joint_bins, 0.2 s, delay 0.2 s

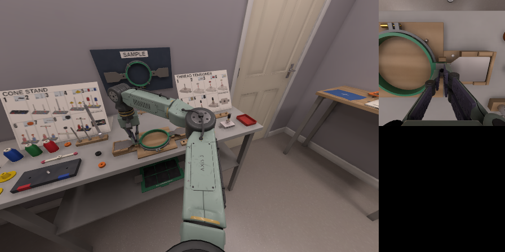R joints 4 103 -87 76 102 -96 46, 711 346 38, 0 0 -100, -47 88 0, 8. Torso joints 596. Base. Camera 243 10 482, 80 9 -59, 11 -99 0

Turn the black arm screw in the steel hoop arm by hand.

129 133 122 130 134 133 216 13 128 128 128 128
